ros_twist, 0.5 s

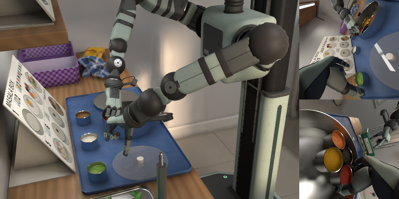R 509 -12 43, 29 -4 -96, 11 99 -1, 38, tips 12 4 104, 12 71 105, 5 38 53, -9 36 47. L 548 248 114, 30 1 -95, -42 90 -12, 47, tips 12 2 105, 12 -80 105, 5 -36 63, -8 -34 55. Base. Camera 690 1056 655, -26 -86 -44, -95 31 -4

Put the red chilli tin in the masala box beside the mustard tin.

right_twist: {linear: {x: 0.001, y: 0.000, z: 0.051}, angular: {x: 0.00, y: 0.00, z: 0.00}}
right_gripper: {position: 0.045}
right_thumb: {thumb_x: 0.000, thumb_y: -0.009, thumb_z: 0.000}
right_index: {index_x: 0.000, index_y: 0.014, index_z: 0.000}
right_middle: {middle_x: 0.000, middle_y: -0.002, middle_z: 0.008}
right_ring: {ring_x: 0.000, ring_y: -0.002, ring_z: 0.008}
left_twist: {linear: {x: 0.041, y: -0.009, z: -0.012}, angular: {x: 0.05, y: 0.16, z: -0.26}}
left_gripper: {position: 0.047}
left_thumb: {thumb_x: 0.000, thumb_y: 0.000, thumb_z: 0.000}
left_index: {index_x: 0.000, index_y: 0.000, index_z: 0.000}
left_middle: {middle_x: 0.000, middle_y: 0.000, middle_z: 0.000}
left_ring: {ring_x: 0.000, ring_y: 0.000, ring_z: 0.000}
cmd_vel: {linear: {x: 0.000, y: 0.000}, angular: {z: 0.000}}
